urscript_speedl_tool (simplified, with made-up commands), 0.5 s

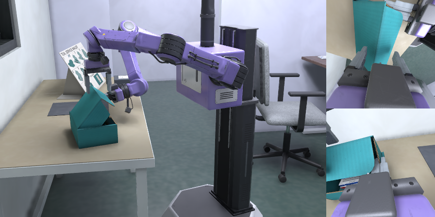R -310 466 1565, -92 19 -33, -33 3 94, 5. L -271 387 1464, 1 100 0, 93 -1 37, 76. Base. Camera 585, 0 31 95, 100 2 0

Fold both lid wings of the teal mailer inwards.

right: speedl(in_tool([0.000, 0.000, 0.000, 0.00, 0.00, 0.00]), a=5)
right: rq_move(255)
left: speedl(in_tool([-0.001, -0.002, 0.008, 0.00, 0.00, 0.00]), a=5)
left: rq_move(49)
set_base([0.000, 0.000, 0.000])
